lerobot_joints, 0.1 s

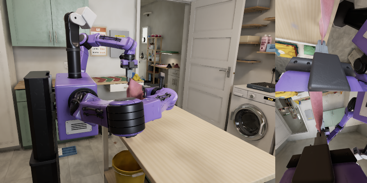R joints 146 75 35 129 31 -54 94, 384 -94 1137, -3 100 0, -100 -3 0, 3. L joints 168 30 46 111 1 -101 -7, 374 127 1142, 0 0 -100, -100 -4 0, 2. Torso joints 698. Base. Camera -8 -959 1357, 37 90 -24, 93 -37 2
{"right_j1.pos": 146.1, "right_j2.pos": 75.4, "right_j3.pos": 35.3, "right_j4.pos": 128.6, "right_j5.pos": 31.0, "right_j6.pos": -53.7, "right_j7.pos": 94.2, "right_grip.pos": 3, "left_j1.pos": 167.5, "left_j2.pos": 30.4, "left_j3.pos": 46.0, "left_j4.pos": 111.2, "left_j5.pos": 0.8, "left_j6.pos": -100.5, "left_j7.pos": -6.5, "left_grip.pos": 2, "t1.pos": 698.0, "forward.pos": 0.0, "left.pos": 0.0, "turn_left.pos": 0.0}

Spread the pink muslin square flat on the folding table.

{"right_j1.pos": 146.1, "right_j2.pos": 75.4, "right_j3.pos": 35.3, "right_j4.pos": 128.6, "right_j5.pos": 30.9, "right_j6.pos": -53.7, "right_j7.pos": 94.3, "right_grip.pos": 0, "left_j1.pos": 167.5, "left_j2.pos": 30.4, "left_j3.pos": 46.0, "left_j4.pos": 111.2, "left_j5.pos": 0.8, "left_j6.pos": -100.5, "left_j7.pos": -6.5, "left_grip.pos": 0, "t1.pos": 698.0, "forward.pos": 0.0, "left.pos": 0.0, "turn_left.pos": 0.0}
